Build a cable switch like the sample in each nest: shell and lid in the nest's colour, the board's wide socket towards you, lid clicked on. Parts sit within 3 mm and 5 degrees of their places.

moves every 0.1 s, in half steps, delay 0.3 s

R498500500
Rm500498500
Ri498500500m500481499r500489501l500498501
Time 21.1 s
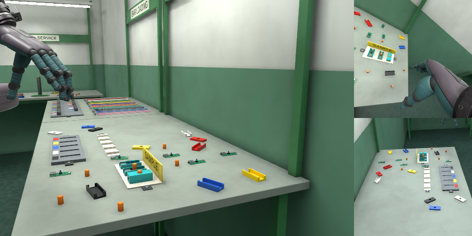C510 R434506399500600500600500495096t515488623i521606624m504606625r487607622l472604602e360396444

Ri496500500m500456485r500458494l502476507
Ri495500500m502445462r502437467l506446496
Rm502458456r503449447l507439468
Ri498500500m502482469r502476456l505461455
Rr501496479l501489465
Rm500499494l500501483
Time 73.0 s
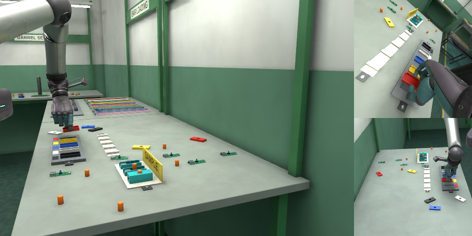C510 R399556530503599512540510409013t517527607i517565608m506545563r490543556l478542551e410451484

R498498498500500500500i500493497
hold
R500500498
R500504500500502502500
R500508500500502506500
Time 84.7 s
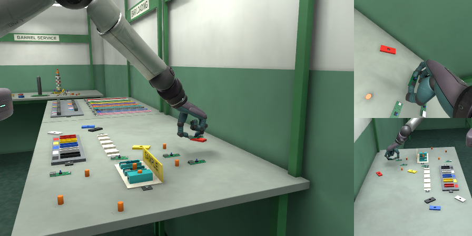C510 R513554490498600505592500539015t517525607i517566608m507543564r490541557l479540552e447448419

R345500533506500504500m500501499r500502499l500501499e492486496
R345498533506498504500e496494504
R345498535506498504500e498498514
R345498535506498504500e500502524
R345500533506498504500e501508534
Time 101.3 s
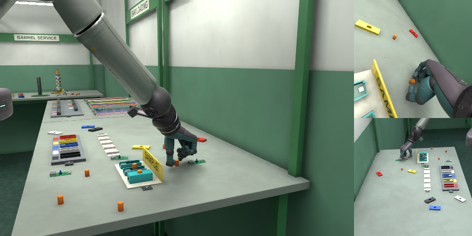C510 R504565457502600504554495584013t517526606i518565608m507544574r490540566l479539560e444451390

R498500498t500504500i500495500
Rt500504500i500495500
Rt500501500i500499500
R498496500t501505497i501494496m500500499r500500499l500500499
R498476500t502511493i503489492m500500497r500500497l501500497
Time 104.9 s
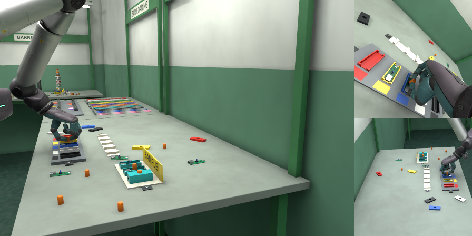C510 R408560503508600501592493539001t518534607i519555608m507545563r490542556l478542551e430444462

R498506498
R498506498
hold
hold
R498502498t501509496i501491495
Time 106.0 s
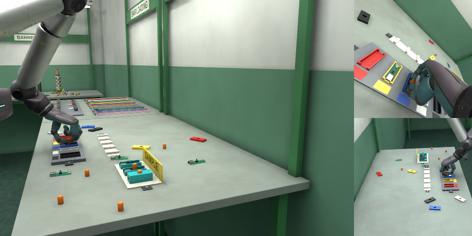C510 R408561503508600501592493539003t517533607i518557609m507545563r490542556l478542551e430445463

R476488483502500502500m500499506r500499504l500499503
R476502488m500500506r500500505l501498506
R484514492m499500506r500500504l500500503
R494518496t500501500m499500505r500500504l500500503
R498520496m500499504l500500502
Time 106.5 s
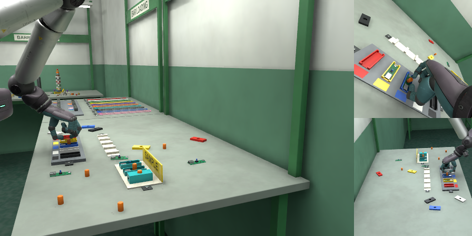C510 R407558501505600501592495539009t517529606i518562608m507544565r490542558l478541553e431442459

R498522496m500500502r500500502
R496526496r500499501
R496526496r500499501l501500501
R496526494i499502505r500499501
Rr500499501l501499501
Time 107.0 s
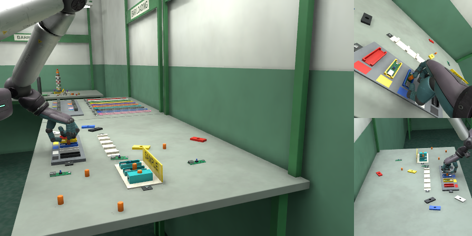C510 R405560500506600503592494539007t517531607i518562605m506543573r490542564l478540558e431445462

R494520496i499503508
R492506496
R490490496i498504509
R492484496i498504509
R496482496
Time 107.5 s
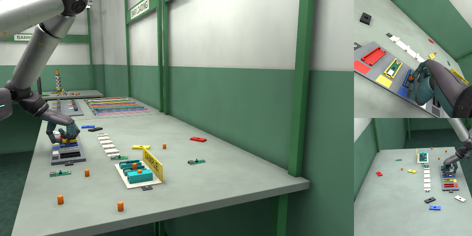C510 R405561500507600504592492539006t517531607i519561603m506543574r490540565l479539559e431446463

R498486496
Ri500502500
Ri501498496
Ri501498495
hold
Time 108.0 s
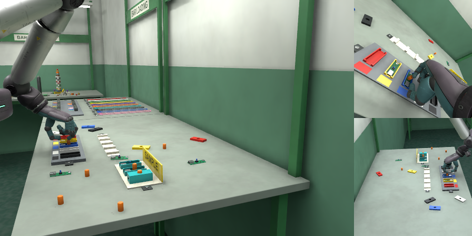C510 R404558500505600502592494539008t517531607i517565613m506543574r490540566l479539559e430442461

Ri500499498
R498488498r500500501
R498478498
R498466498
R498460500
R500460500
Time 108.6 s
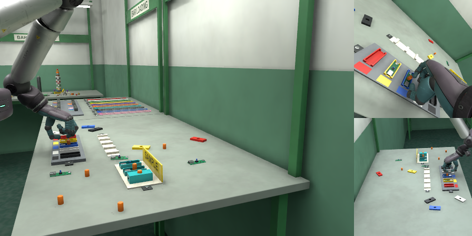C510 R404557500505600502592495539007t517531607i518563608m506544574r490540566l479539559e430441460

R500468498m500500501
R498482498
hold
hold
hold
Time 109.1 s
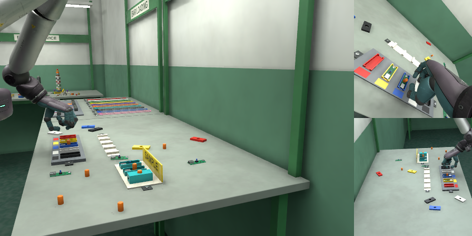C510 R404549500505600502592494539007t517531607i518563608m506543574r490540566l479539559e428434455

R498498498 B496502500
B485506500
B470511500
B457516500
B451518500
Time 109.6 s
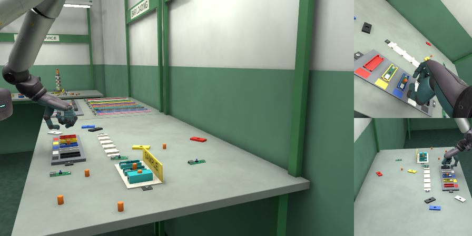C510 R403549500505600502592495539007t517531607i518563608m506543574r490540566l479539559e427433455

B453518500
B461515500
B474510500
B490504500
hold
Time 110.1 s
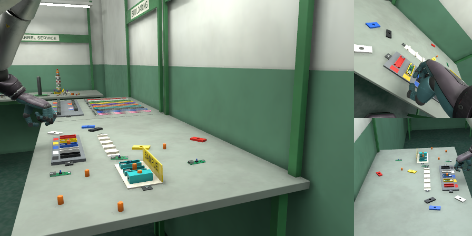C510 R380548511505600502592494539007t517531607i518563608m506543574r490540566l479539559e406433465

hold
hold
hold
hold
hold
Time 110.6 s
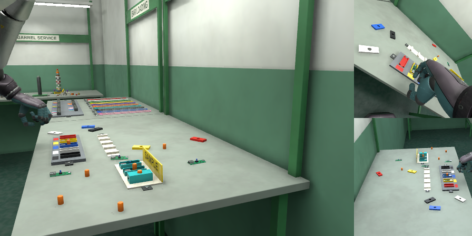C510 R376548512505600502592495539007t517531607i518563608m506543574r490540566l479539559e399433467

hold
R520502490t500494500i499506500
R544506481t498487500i498515499
R579510468t498487501
R605514460500500502500t498490501i499508500
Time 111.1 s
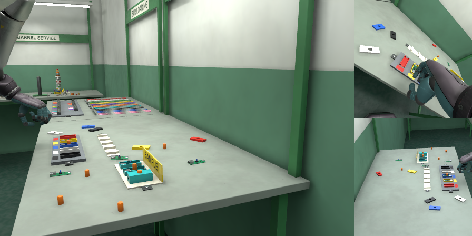C510 R376548512505600502592495539007t517531607i518563608m506543574r490540566l479539559e399433467

R627516453t500495500e534488399
R637516445500502502500e530490393
R636516429500502502500e524490390
R624516413e514490392
R604514392498500502500e506490388
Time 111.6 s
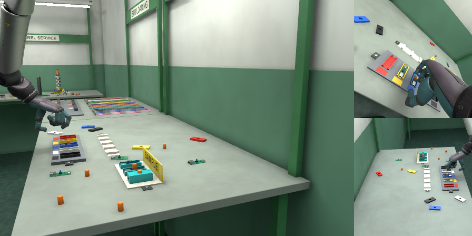C510 R394551506504600502592496539029t515516607i516578608m506543575r490540566l479539559e404431454

R579512374
R549506357
R521504348500500502500
R501500346e463488365
R489502346500502502500e453492363
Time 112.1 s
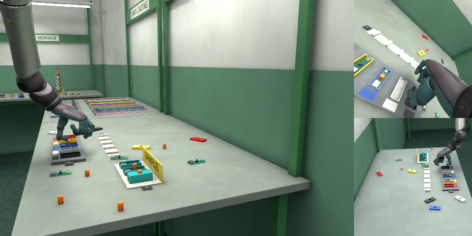C510 R421555483502600501592498539029t516516607i516577608m506543575r490540566l479539559e407428429

R485508356500502502500e449502369
R485518372e452512383
R488532414498500502500e480532416
R493540454e507544448
R498532484e516536478
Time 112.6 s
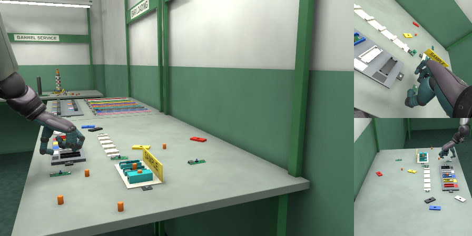C510 R421556450501600501592499538029t516516607i516577608m506543575r490540566l479539559e399426399

hold
hold
hold
R498510500t501504500i501495500
R498522500t501505500
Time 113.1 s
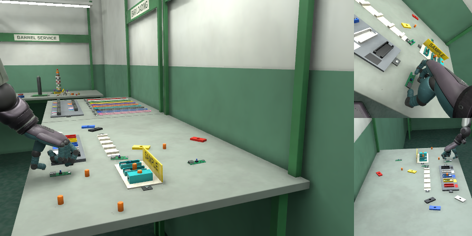C510 R420562441500600500592500538029t516516607i516577608m506543575r490540566l479539559e398433387

R498524500i501495500
R498518500t500504500i500495500
R498510500i500495500
R498506500i500495500
Rt500502500i500495500
Rt501503500i501495500
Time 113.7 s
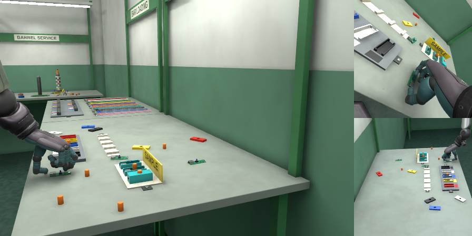C510 R420566441500600500592500538022t517520607i517572608m506543575r490540566l479539559e401437387

Rt501504500i501495500
Rt500501499i500498499m500500499
Rt500503498i501496498m500500498r500501498l500501499
R498496500m500500497r500500497l500500498
R498480500502500500500t500505498i501495498m500500497l500500497
R498458506504500502500t500505498i501493497m500500497r500500497l500500497
R495438528508498504500t500505498m500500497r500500497
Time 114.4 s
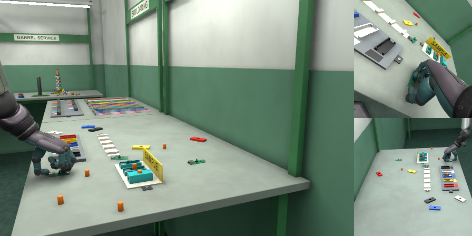C510 R420567441500600500592500538016t517524607i517565608m506543574r490540566l479539559e401438386

R491428562512496508500t500506498i501491497m500500497r500500497l501501498
R486446598516496512500
R481470622520496514500i501492496m500500497r500500497l501501498
R481494628520496514500e547520555
R482508618518496512500m500500497r500501497l500500498e555538545
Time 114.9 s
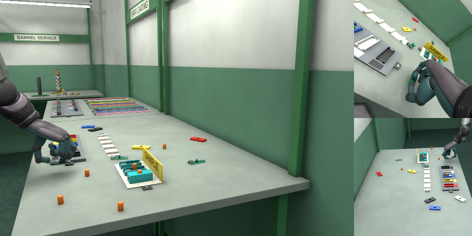C510 R420558446497600504592501539015t518525607i518566609m506544569r490540561l479540555e396428390

R486524580512496508500
R491532542t499506497m500501498l500501498
R494526514
Rm500501498r499501499l500501499
R498504498
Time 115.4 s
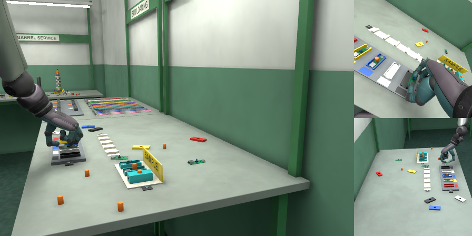C510 R416555470488598516591505542015t518525608i517566608m506544565r491540558l479540553e404430402

hold
Rr500502499
hold
hold
R500500500
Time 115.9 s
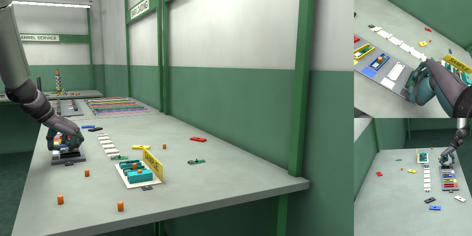C510 R415559473487598517590505543015t517525607i517566608m506545563r490542556l478541551e407435402

R500504500
R500508500
R500508498
hold
R502502500500500498500
R500502500500500494500
R500504498504500490500
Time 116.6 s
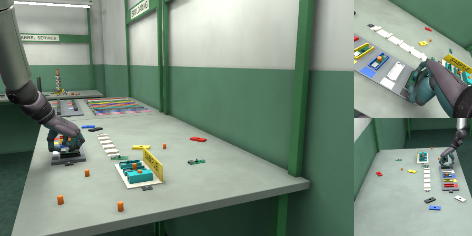C510 R416561473487598517590505543015t517525607i517566608m506545563r490543556l478541551e408436402

R498504496506502490500
R498504496
R498504496504500496500
R496508498504500498500
R498508498504500498500
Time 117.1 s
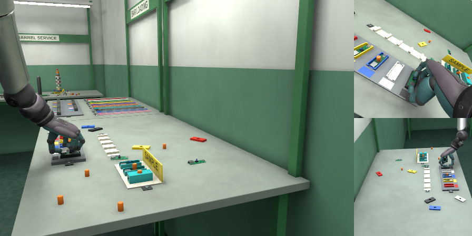C510 R416562473491598519591500543015t517525607i517566608m506545563r490543556l478541551e410440400

R498508500
R498506500
hold
hold
hold
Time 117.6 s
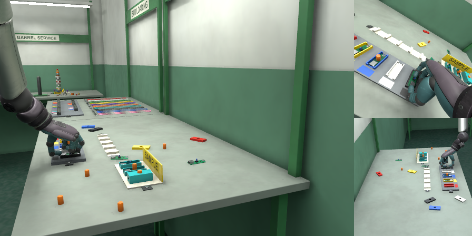C510 R416563473493597521591497542015t517525607i517566608m506545563r490543556l478541551e411444397

Rt499504498i501493497
R498496500t500502499i501498499
R498494500t500499500i500501500
R498490500t500496500i500503500
R502474498498502500500t499494501i499505500
R514460498498504500500t499496499i499507499m500499505r500498504l500500503
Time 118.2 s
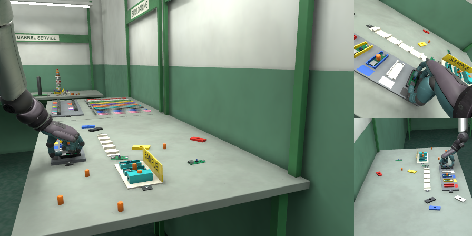C510 R416564473493597522591497542015t517525607i517566609m506545563r490543556l478541551e411445396

R550456501494508500500i499505499m500499506r500499503l500499503
R590466502492514500500i500502499m500500506r500498507l501498506
R626478505490520500500t500501500m500500506r500499504l500498504e487448568
R640488505488522502500m500500505r500500504l500500503e498464580
R638496505488522502500m500500504r500500502l500500502e504476588
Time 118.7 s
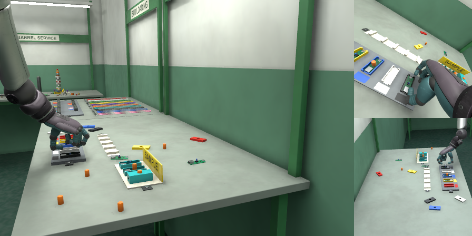C510 R421557473494598519592498539024t516520607i516574608m506544567r490542559l478541554e407437399

R624502505490518502500r500500502e510488590
R586514502492514500500m500500501r500500502e515506564
R548524501r500500502l500500501e519520534
R518522498r500499501e518522512
Rr500499501
